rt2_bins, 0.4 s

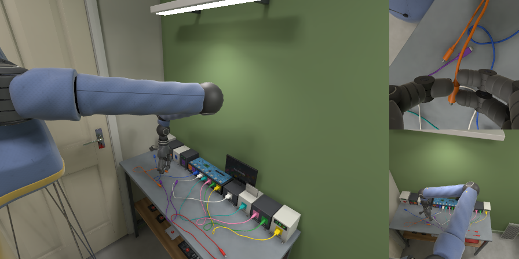R 645 -113 96, -12 -7 -99, 86 49 -14, 2, tips 0 -12 158, 15 12 159, -15 13 159. Base. Camera 37 -882 814, 69 60 -41, 66 -75 1

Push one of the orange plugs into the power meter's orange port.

0 131 150 192 127 114 154 255 128 128 128 128 128 128 128 128 128 128 128 128
